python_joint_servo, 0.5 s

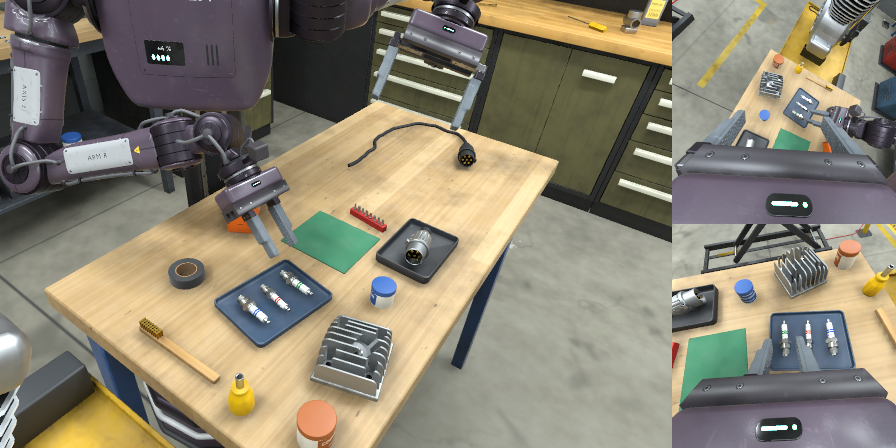R joints 22 13 -72 119 -4 -73 -141, 356 167 79, 50 50 -71, 70 -71 0, 33. L joints 80 127 -49 136 -63 39 -72, 340 360 324, 54 -37 -76, -33 -92 21, 110. Torso joints 770. Base. Camera 968 176 588, -79 10 -60, 8 99 7
right.servo_j([0.381, 0.234, -1.248, 2.068, -0.062, -1.277, -2.468])
right.gripper.move(0.033)
left.servo_j([1.405, 2.219, -0.852, 2.376, -1.097, 0.678, -1.263])
left.gripper.move(0.110)
torso.move(0.770)
base.move(0.000, 0.000, 0.000)

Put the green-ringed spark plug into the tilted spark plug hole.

right.servo_j([0.407, 0.225, -1.279, 1.980, -0.047, -1.205, -2.451])
